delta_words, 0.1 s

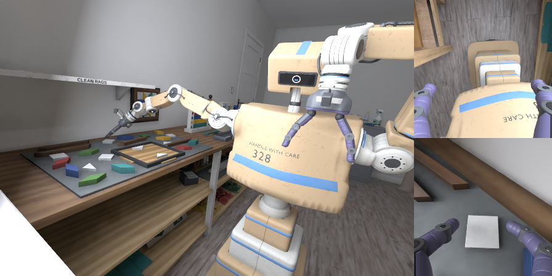R -534 306 1074, -70 71 -11, -16 0 99, 64, tips 0 -41 146, 0 40 147. L 295 112 466, 0 100 0, -83 0 55, 126, tips 0 75 146, 0 -74 147. Base. Camera 1145, 3 24 97, 99 -11 0

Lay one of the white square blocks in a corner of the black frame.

R left 1 down 16 open 1t500501500i500500500 L right 0 B500500500
